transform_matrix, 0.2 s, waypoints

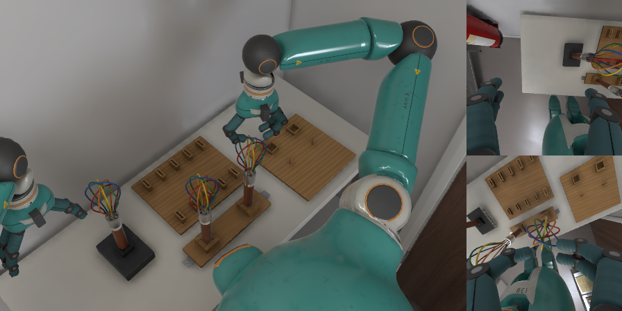R 341 -248 316, 2 3 -100, -40 -91 -3, 34, tips 0 -26 131, 12 25 130, -12 24 130. L 430 209 353, 2 1 -100, 0 -100 -1, 126, tips 0 75 145, 12 -74 147, -12 -74 147. Base. Camera -105 275 1155, 42 -43 -80, -72 -70 0
right matrix: 0.915 -0.404 0.016 0.341 -0.404 -0.914 0.028 -0.248 0.003 -0.032 -0.999 0.316; gripper: 0.034; thumb: 0.000 -0.026 0.131; index: 0.012 0.025 0.130; middle: -0.012 0.024 0.130
left matrix: 1.000 0.001 0.018 0.430 0.001 -1.000 0.009 0.209 0.018 -0.009 -1.000 0.353; gripper: 0.126; thumb: 0.000 0.075 0.145; index: 0.012 -0.074 0.147; middle: -0.012 -0.074 0.147
base: 0.000 0.000 0.000

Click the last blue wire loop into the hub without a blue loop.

right matrix: 0.915 -0.404 0.012 0.327 -0.404 -0.914 0.026 -0.237 0.001 -0.029 -1.000 0.350; gripper: 0.035; thumb: 0.000 -0.027 0.131; index: 0.012 0.026 0.130; middle: -0.012 0.025 0.130
left matrix: 1.000 0.001 0.016 0.430 0.001 -1.000 0.009 0.209 0.016 -0.009 -1.000 0.352
